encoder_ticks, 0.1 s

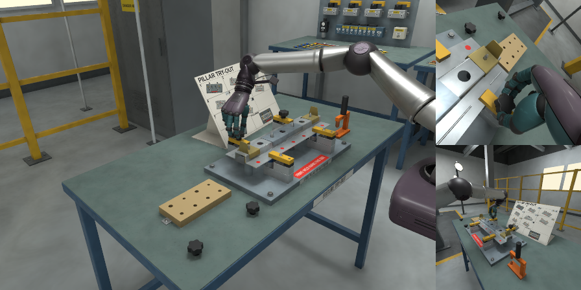R joints 17 67 55 46 -13 80 -87, 659 134 108, -1 0 -100, -21 98 0, 29, tips 15 25 124, 24 68 125, 6 70 125, -10 40 63, -21 39 56. Torso joints 686. Base. Camera -56 916 591, 65 -62 -45, -70 -71 -4
2239,2814,2678,2575,1904,2962,1053,29,15,25,124,24,68,125,6,70,125,-10,40,63,-21,39,56,686,0,0,2048

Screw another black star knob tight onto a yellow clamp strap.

2318,2683,2620,2828,1951,2619,1354,14,18,54,113,22,53,121,5,56,119,-10,40,61,-21,39,54,686,0,0,2048
